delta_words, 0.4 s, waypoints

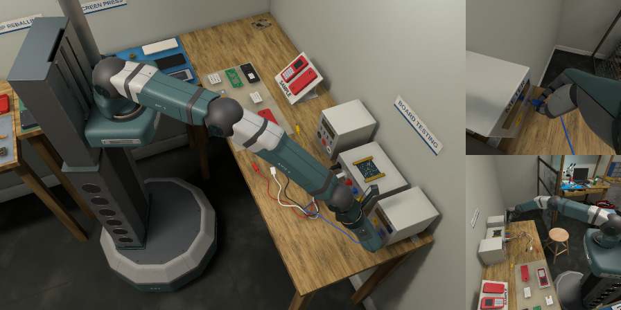R 393 1059 429, 45 82 35, 30 23 -92, 0, tips 14 36 124, 16 57 125, 7 46 63. Base. Camera 1908, -2 83 56, 100 2 0

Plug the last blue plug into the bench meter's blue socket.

R right 7 down 1 away 4 tipaway 0 open 1t503521492i504480491m500500500
